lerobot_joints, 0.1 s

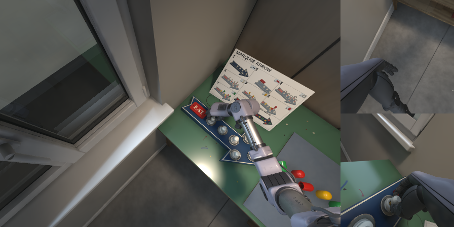R joints 2 21 87 53 -71 -62, 437 -322 892, -1 0 -100, 57 82 -1, 17, tips 15 30 124, 22 63 126, 5 62 125, -11 40 60, -27 37 55. L joints -34 0 51 6 -32 0, -168 256 660, -79 -9 -61, -61 -3 79, 96, tips 15 12 123, 26 -105 124, 5 -106 125, -16 -106 122, -40 -102 103. Torso joints 646. Base. Camera 214 -15 1733, 35 -10 -93, -27 -96 0
{"right_j1.pos": 2.4, "right_j2.pos": 21.1, "right_j3.pos": 87.3, "right_j4.pos": 52.8, "right_j5.pos": -70.9, "right_j6.pos": -61.8, "right_grip.pos": 18, "right_thumb_x.pos": 15.4, "right_thumb_y.pos": 30.3, "right_thumb_z.pos": 124.0, "right_index_x.pos": 21.8, "right_index_y.pos": 62.8, "right_index_z.pos": 125.9, "right_middle_x.pos": 5.0, "right_middle_y.pos": 62.3, "right_middle_z.pos": 125.3, "right_ring_x.pos": -11.4, "right_ring_y.pos": 40.1, "right_ring_z.pos": 60.2, "right_little_x.pos": -27.1, "right_little_y.pos": 37.4, "right_little_z.pos": 54.7, "left_j1.pos": -34.5, "left_j2.pos": 0.1, "left_j3.pos": 50.7, "left_j4.pos": 6.0, "left_j5.pos": -31.8, "left_j6.pos": -0.3, "left_grip.pos": 100, "left_thumb_x.pos": 15.0, "left_thumb_y.pos": 12.1, "left_thumb_z.pos": 123.1, "left_index_x.pos": 25.9, "left_index_y.pos": -105.5, "left_index_z.pos": 124.4, "left_middle_x.pos": 5.0, "left_middle_y.pos": -106.2, "left_middle_z.pos": 125.3, "left_ring_x.pos": -16.1, "left_ring_y.pos": -106.4, "left_ring_z.pos": 121.7, "left_little_x.pos": -39.7, "left_little_y.pos": -102.0, "left_little_z.pos": 103.2, "t1.pos": 646.1, "forward.pos": 0.0, "left.pos": 0.0, "turn_left.pos": 0.0}

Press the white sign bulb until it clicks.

{"right_j1.pos": -4.7, "right_j2.pos": 17.4, "right_j3.pos": 94.7, "right_j4.pos": 37.1, "right_j5.pos": -57.6, "right_j6.pos": -33.9, "right_grip.pos": 3, "right_thumb_x.pos": 16.3, "right_thumb_y.pos": 45.2, "right_thumb_z.pos": 120.0, "right_index_x.pos": 21.0, "right_index_y.pos": 53.0, "right_index_z.pos": 123.0, "right_middle_x.pos": 5.0, "right_middle_y.pos": 55.2, "right_middle_z.pos": 122.3, "right_ring_x.pos": -11.4, "right_ring_y.pos": 41.1, "right_ring_z.pos": 57.9, "right_little_x.pos": -27.1, "right_little_y.pos": 38.5, "right_little_z.pos": 53.2, "left_j1.pos": -34.4, "left_j2.pos": 0.1, "left_j3.pos": 50.7, "left_j4.pos": 6.1, "left_j5.pos": -31.8, "left_j6.pos": -0.3, "left_grip.pos": 100, "left_thumb_x.pos": 15.0, "left_thumb_y.pos": 12.0, "left_thumb_z.pos": 123.1, "left_index_x.pos": 25.9, "left_index_y.pos": -105.4, "left_index_z.pos": 124.4, "left_middle_x.pos": 5.0, "left_middle_y.pos": -106.2, "left_middle_z.pos": 125.3, "left_ring_x.pos": -16.1, "left_ring_y.pos": -106.4, "left_ring_z.pos": 121.7, "left_little_x.pos": -39.7, "left_little_y.pos": -102.0, "left_little_z.pos": 103.2, "t1.pos": 646.2, "forward.pos": 0.1, "left.pos": 0.2, "turn_left.pos": 0.0}
